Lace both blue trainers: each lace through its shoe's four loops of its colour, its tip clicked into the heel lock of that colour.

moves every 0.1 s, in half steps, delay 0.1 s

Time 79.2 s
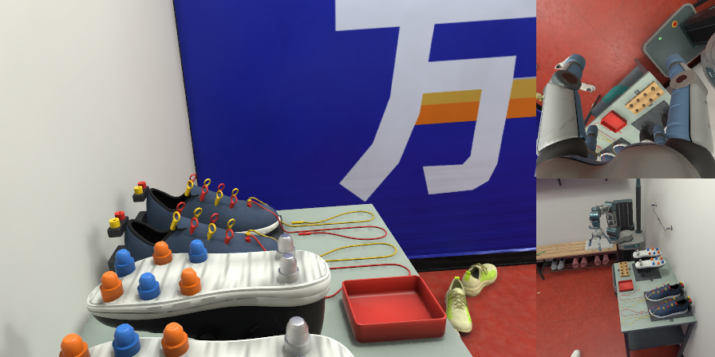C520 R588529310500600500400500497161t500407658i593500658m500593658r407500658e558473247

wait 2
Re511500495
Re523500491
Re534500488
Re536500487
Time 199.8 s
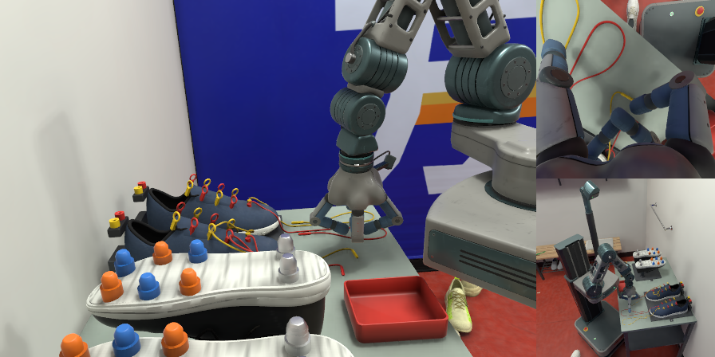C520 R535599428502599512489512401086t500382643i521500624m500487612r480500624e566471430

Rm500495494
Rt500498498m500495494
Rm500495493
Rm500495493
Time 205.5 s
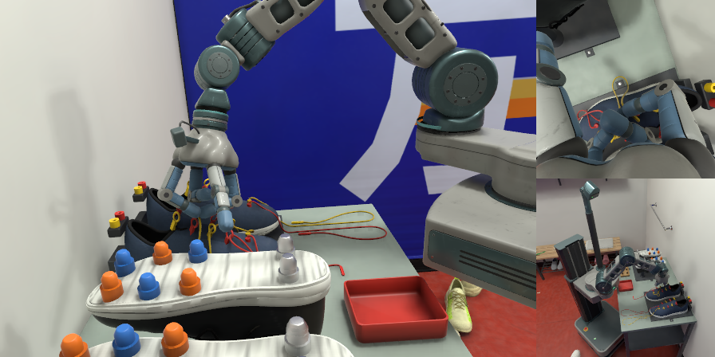C520 R465576408482592466453523585084t500374636i507500632m500477598r493500632e535477436

R512510516
R505506507
hold
R500500500
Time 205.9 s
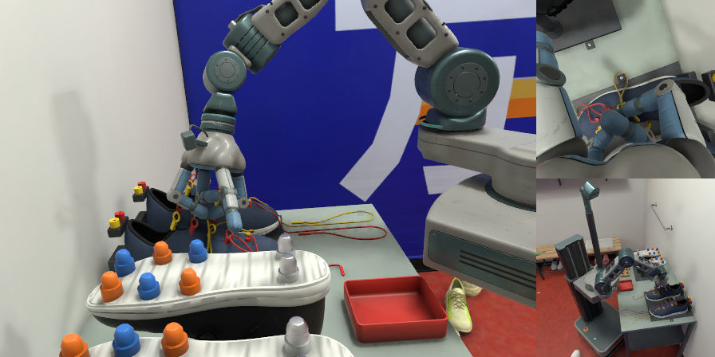C520 R467578411482592466453523585084t500374636i507500632m500477598r493500632e537477438

hold
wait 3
R497502508500498500500i496500497r504500496
R496504514502492500500
R494504517502490498500
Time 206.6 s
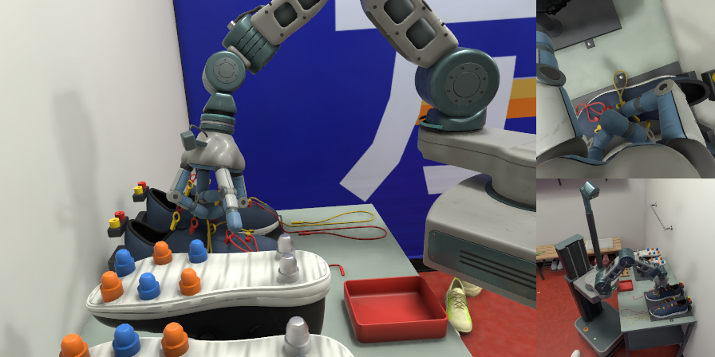C520 R467578412482592466452522585084t500374636i507500632m500477598r493500632e536477438

R493504519502492498500
R491504519
R492502517502498500500i498500498r502500498
R492500515507500505500
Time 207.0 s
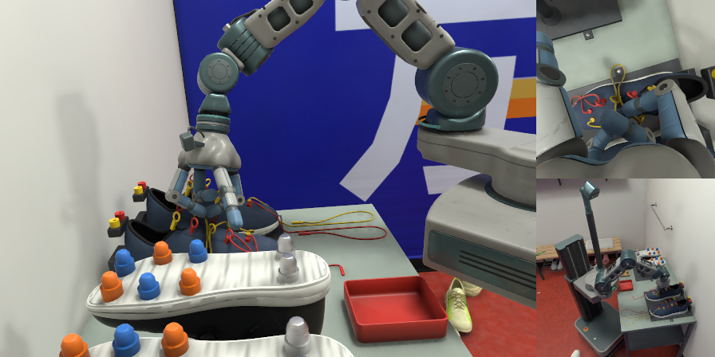C520 R465579416485593466448522582084t500374636i507500632m500477598r492500632e534479440

R492500513515504508500e517494490
R495500509526506514500
R497500510536506517500
R497500510534504517500
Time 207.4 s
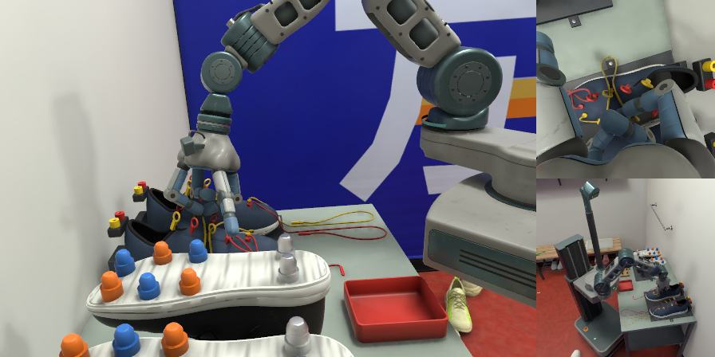C520 R464580419477595480449506586084t500374636i507500632m500477598r492500632e537478438

R494502511526502514500
R495504509519502511500
R496508501513504508500
R494510499509504505500
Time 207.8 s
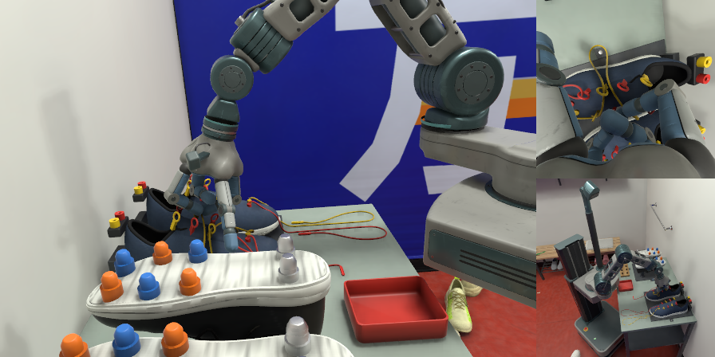C520 R463580421468595497451486586084t500374636i507500631m500477598r492500632e540475431

R496510499
hold
hold
Ri500500501r497500503
